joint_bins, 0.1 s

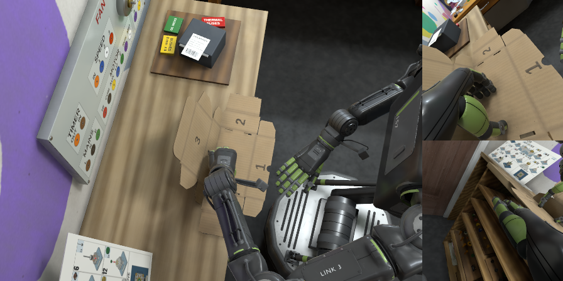R joints -18 27 -40 117 35 -33 -27, 227 16 728, 11 34 -93, 48 80 35, 30, tips 55 104 74, 27 144 97, 4 153 102, -17 145 97, -40 122 85. L joints 72 41 -99 95 96 -38 -34, 450 88 817, 0 -1 -100, -21 98 -1, 54, tips 15 -11 124, 21 -80 125, 4 -80 125, -12 -83 122, -28 -84 109. Torso joints 432. Base. Camera 378 484 1973, 12 -38 -92, -95 -31 1

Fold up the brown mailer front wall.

136 126 127 122 133 127 128 78 128 128 128 128 128 128 128 128 128 128 128 128 128 128 128 128 128 128 128 128 128 128 147 128 128 128 128 128 128 127 127 128 128 128 128 128 128 128 128 128 128 128
